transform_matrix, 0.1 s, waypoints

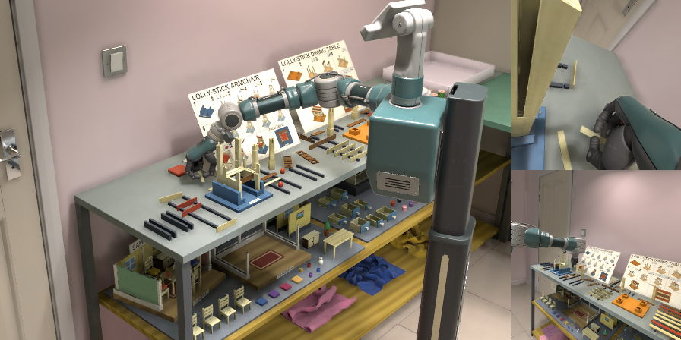R 690 -135 16, -4 -2 -100, 85 53 -4, 0, tips 17 34 107, 19 55 108, 7 44 64, -10 42 58, -22 41 52. Base. Camera -257 1703 1037, 35 -83 -43, -92 -39 1
matrix: -0.527 0.849 -0.038 0.690 0.850 0.527 -0.015 -0.135 0.007 -0.041 -0.999 0.016; gripper: 0.000; thumb: 0.017 0.034 0.107; index: 0.019 0.055 0.108; middle: 0.007 0.044 0.064; ring: -0.010 0.042 0.058; little: -0.022 0.041 0.052
base: 0.000 0.000 0.000

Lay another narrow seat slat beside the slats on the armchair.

matrix: -0.428 0.903 -0.030 0.667 0.904 0.428 -0.005 -0.127 0.009 -0.029 -1.000 0.100; thumb: 0.018 0.039 0.105; index: 0.019 0.051 0.107; middle: 0.007 0.045 0.064; little: -0.021 0.041 0.052
base: 0.001 0.001 -0.001
